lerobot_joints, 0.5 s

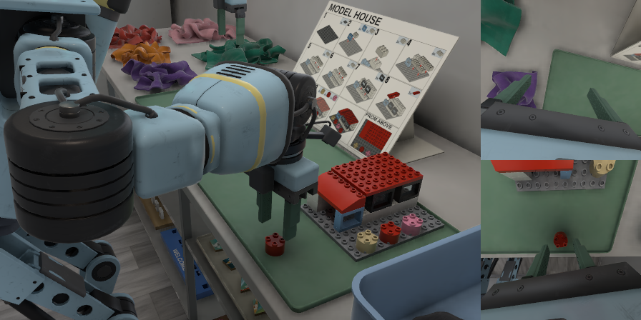R joints 108 100 -87 130 87 -84 18, 318 -456 59, 0 0 -100, 22 -98 0, 46. L joints 135 40 -103 87 104 -89 46, 564 241 162, 0 0 -100, 0 -100 0, 110. Torso joints 402. Base. Camera 21 -935 490, 38 78 -50, 90 -44 0
{"right_j1.pos": 108.2, "right_j2.pos": 99.7, "right_j3.pos": -87.3, "right_j4.pos": 130.0, "right_j5.pos": 87.0, "right_j6.pos": -84.3, "right_j7.pos": 17.9, "right_grip.pos": 42, "left_j1.pos": 134.6, "left_j2.pos": 39.6, "left_j3.pos": -103.3, "left_j4.pos": 87.2, "left_j5.pos": 103.5, "left_j6.pos": -88.7, "left_j7.pos": 46.0, "left_grip.pos": 100, "t1.pos": 402.2, "forward.pos": 0.0, "left.pos": 0.0, "turn_left.pos": 0.0}

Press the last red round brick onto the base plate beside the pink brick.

{"right_j1.pos": 104.6, "right_j2.pos": 99.0, "right_j3.pos": -90.4, "right_j4.pos": 129.3, "right_j5.pos": 83.4, "right_j6.pos": -78.5, "right_j7.pos": 18.9, "right_grip.pos": 42, "left_j1.pos": 134.6, "left_j2.pos": 39.6, "left_j3.pos": -103.3, "left_j4.pos": 87.2, "left_j5.pos": 103.5, "left_j6.pos": -88.7, "left_j7.pos": 46.0, "left_grip.pos": 100, "t1.pos": 402.2, "forward.pos": 0.0, "left.pos": -0.2, "turn_left.pos": 0.0}
